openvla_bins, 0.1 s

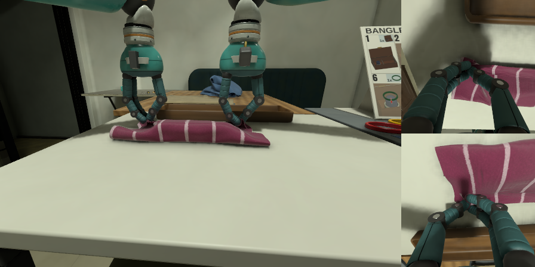R 84 -35 391, 0 95 30, -99 -3 11, 0, tips 0 -6 146, 12 5 147, -12 5 147. L -125 -41 414, 0 95 30, 99 3 -10, 0, tips 0 7 146, 12 -3 147, -12 -4 146. Base. Head -6 18. Camera 119, 0 -95 -31

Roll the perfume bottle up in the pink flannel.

128 121 126 128 128 128 104 128 118 129 128 136 128 128 136 128 128 122 127 128 128 128 35 128 136 129 128 121 129 128 121 129 128 128 128 128 128
